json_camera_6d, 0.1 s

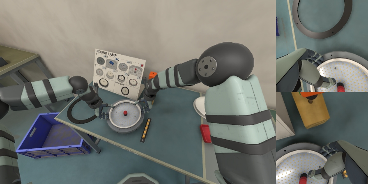R 7 88 644, -74 44 50, 67 52 53, 55, tips 12 5 105, 18 73 106, 3 72 105, -11 74 103. L -167 110 625, 68 27 68, 63 -68 -37, 54, tips 13 -5 104, 17 -73 105, 3 -71 106, -10 -74 102. Base. Camera 1455, 0 -68 -73
{"right": {"position": [0.007, 0.088, 0.644], "rotation": [0.027, -0.731, 0.682, 0.667, 0.521, 0.532], "gripper": 0.055, "thumb": [0.012, 0.005, 0.105], "index": [0.018, 0.073, 0.106], "middle": [0.003, 0.072, 0.105], "ring": [-0.011, 0.074, 0.103]}, "left": {"position": [-0.167, 0.110, 0.625], "rotation": [-0.367, -0.681, 0.633, 0.632, -0.682, -0.367], "gripper": 0.054, "thumb": [0.013, -0.005, 0.104], "index": [0.017, -0.073, 0.105], "middle": [0.003, -0.071, 0.106], "ring": [-0.010, -0.074, 0.102]}, "base": [0.000, 0.000, 0.000]}

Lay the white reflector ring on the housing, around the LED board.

{"right": {"position": [0.006, 0.089, 0.645], "rotation": [0.028, -0.729, 0.684, 0.659, 0.528, 0.535], "gripper": 0.052, "thumb": [0.012, 0.005, 0.105], "index": [0.017, 0.074, 0.105], "middle": [0.003, 0.066, 0.104], "ring": [-0.011, 0.074, 0.103]}, "left": {"position": [-0.167, 0.110, 0.625], "rotation": [-0.367, -0.681, 0.634, 0.625, -0.685, -0.374], "gripper": 0.052, "thumb": [0.013, -0.005, 0.104], "index": [0.017, -0.074, 0.105], "middle": [0.003, -0.067, 0.105], "ring": [-0.010, -0.074, 0.102]}, "base": [0.000, 0.000, 0.000]}
